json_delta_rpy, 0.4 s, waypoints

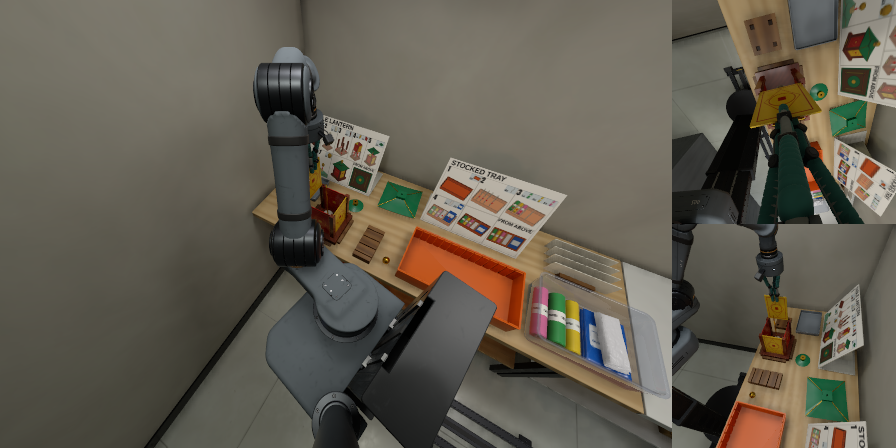R 466 -291 323, 0 0 -100, 67 -74 0, 7. Camera -13 116 882, 37 -42 -83, -75 -67 0

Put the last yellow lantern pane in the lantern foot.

{"arm": {"position": {"x": 0.7, "y": -0.1, "z": -107.8}, "grip": 0.00}}
